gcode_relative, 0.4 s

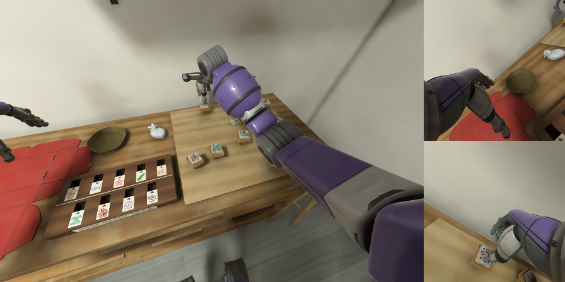R 713 -137 880, 9 -1 -100, 99 -5 9, 39, tips 15 21 124, 24 75 125, 6 75 126, -10 40 66. L 548 374 953, 0 0 -100, -99 17 0, 96, tips 15 12 123, 21 -106 124, 4 -106 125, -13 -107 122. Base. Head -16 50. Camera 180 -22 1230, 62 -18 -77, -28 -96 0

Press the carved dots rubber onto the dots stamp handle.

T1 G91 G1 X-11.0 Y-10.2 Z28.7 A0.1 B0.5 C1.5 S42.4
T1 M100 (thumb) -1.4 1.8 -0.6
